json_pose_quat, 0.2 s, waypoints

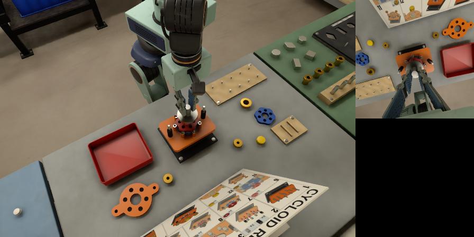R 321 -248 168, 1 -1 -100, -27 -96 0, 19. Base. Camera 566 -515 682, -39 36 -85, 73 69 -4
{"arm": {"position": [0.321, -0.248, 0.168], "rotation": [0.002, 0.991, -0.135, 0.005], "gripper": 0.019}, "base": [0.000, 0.000, 0.000]}

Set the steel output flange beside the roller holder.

{"arm": {"position": [0.327, -0.233, 0.200], "rotation": [0.002, 0.991, -0.136, 0.005], "gripper": 0.000}}
